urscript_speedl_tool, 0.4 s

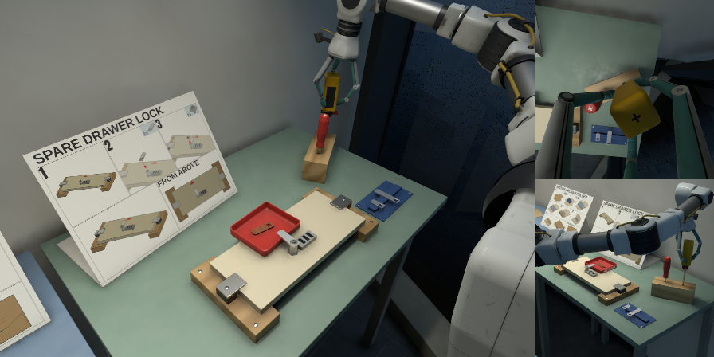R 199 423 973, -7 99 8, 92 3 39, 44, tips 0 -23 196, 40 3 199, -1 22 194. Base. Camera 625, 2 58 81, 100 -3 0

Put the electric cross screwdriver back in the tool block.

speedl(in_tool([-0.001, -0.001, 0.021, 0.00, 0.00, 0.00]), a=5)
rq_move(213)
set_thumb([0.000, 0.000, 0.000])
set_index([0.000, 0.000, 0.000])
set_middle([0.000, 0.000, 0.000])
set_base([0.000, 0.000, 0.000])
